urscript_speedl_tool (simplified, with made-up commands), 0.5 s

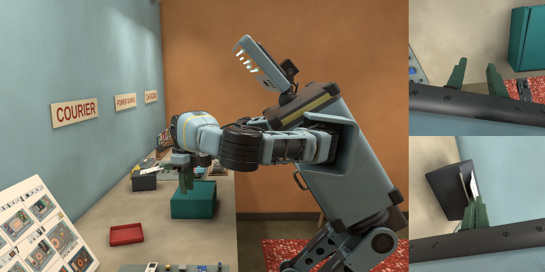R -218 400 1558, -98 15 -13, -15 -99 -2, 0. L -70 343 1049, 0 100 1, 42 0 91, 36. Base. Camera 494, -1 16 99, 100 4 0

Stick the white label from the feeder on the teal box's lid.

right: speedl(in_tool([0.000, 0.151, -0.038, 0.19, 0.00, 0.02]), a=5)
right: rq_move(255)
left: speedl(in_tool([0.000, 0.000, 0.000, 0.00, 0.00, 0.00]), a=5)
left: rq_move(172)
set_base([0.000, 0.000, 0.000])
